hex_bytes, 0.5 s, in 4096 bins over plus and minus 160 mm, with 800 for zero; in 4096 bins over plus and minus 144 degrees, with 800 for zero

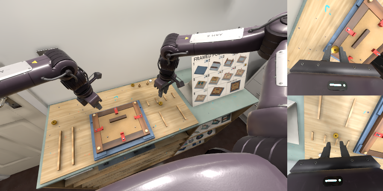R 107 515 426, -1 100 0, -76 -1 -65, 28. L -233 507 338, 9 99 11, 78 0 -63, 24. Base. Camera 630, 0 78 62, 100 0 0

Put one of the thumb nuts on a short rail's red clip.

8027FA802800800800BE0B6CD7E879800800800FF6800800800
